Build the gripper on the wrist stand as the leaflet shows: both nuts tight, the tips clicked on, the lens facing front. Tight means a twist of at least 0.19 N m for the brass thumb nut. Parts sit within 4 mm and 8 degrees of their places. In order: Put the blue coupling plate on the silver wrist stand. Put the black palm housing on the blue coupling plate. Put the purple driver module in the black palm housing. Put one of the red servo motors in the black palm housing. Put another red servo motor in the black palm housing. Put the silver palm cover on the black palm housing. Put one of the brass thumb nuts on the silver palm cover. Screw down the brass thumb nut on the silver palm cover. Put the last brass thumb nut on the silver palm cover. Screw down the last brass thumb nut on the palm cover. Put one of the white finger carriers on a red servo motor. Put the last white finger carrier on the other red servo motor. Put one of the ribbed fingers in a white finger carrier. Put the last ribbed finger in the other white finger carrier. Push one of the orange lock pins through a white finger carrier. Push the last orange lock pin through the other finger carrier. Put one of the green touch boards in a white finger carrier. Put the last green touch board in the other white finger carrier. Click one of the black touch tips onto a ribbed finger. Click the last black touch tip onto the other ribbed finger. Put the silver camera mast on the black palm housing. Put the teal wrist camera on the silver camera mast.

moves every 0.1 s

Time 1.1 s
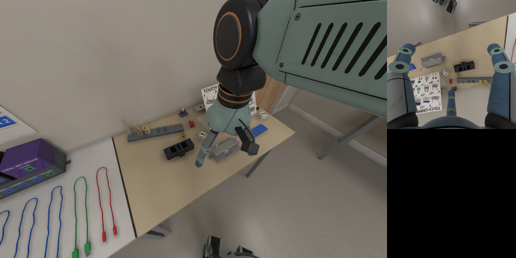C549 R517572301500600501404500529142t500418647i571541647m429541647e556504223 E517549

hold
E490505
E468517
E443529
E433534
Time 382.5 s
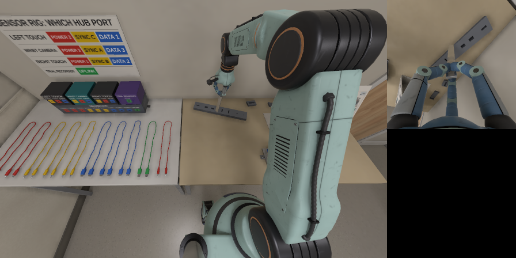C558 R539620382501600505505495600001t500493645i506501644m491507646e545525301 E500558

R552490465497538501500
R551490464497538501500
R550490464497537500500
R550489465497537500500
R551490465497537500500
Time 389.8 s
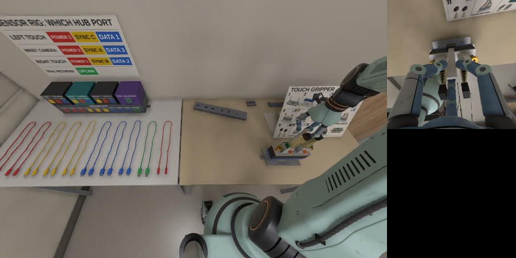C558 R621619325501600495580496440021t500482646i516509647m484509647e573510273 E500558

R500476500
R500468499
R500466500
R500470500
R500478500
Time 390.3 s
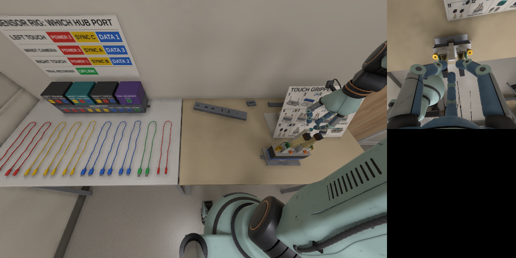C558 R621603325501600495580496440021t500482646i516509647m484509647e569507267 E500558

R500488500
R500496500
hold
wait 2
B500499500
B500496500
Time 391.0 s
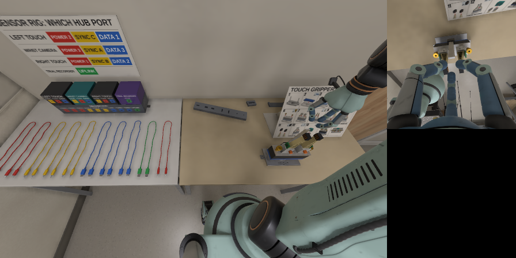C558 R621601325501600495580496440021t500482646i516509647m484509647e568506266 E500558

B500493500
B500490500
B501487500
B501485500
B501482501
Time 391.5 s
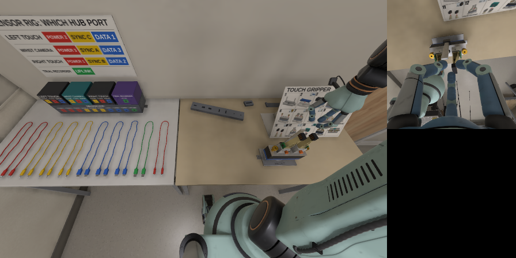C558 R621601325501600495580496440021t500482646i516509647m484509647e568506266 E500558

B500479501
B500477500
B501475500
B501473501
B501471501
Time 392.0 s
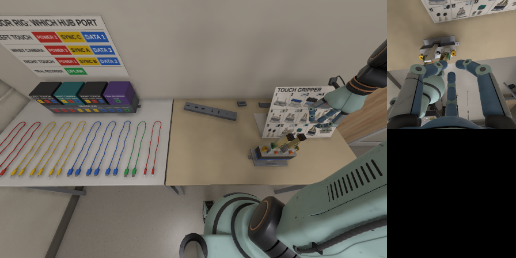C558 R621601325501600495580496440021t500482646i516509647m484509647e568506266 E500558

B501469500
B501467500
B501465501
B501464501
B501463501
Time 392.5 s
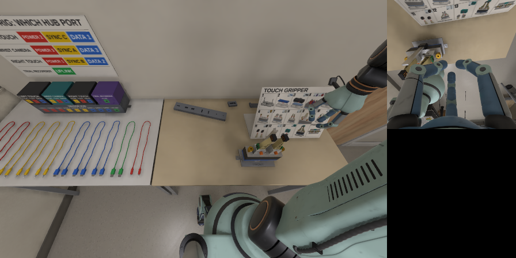C558 R621601325501600495580496440021t500482646i516509647m484509647e568506266 E500558

B501463501
B501461501
B501461500
B502461500
B502460501
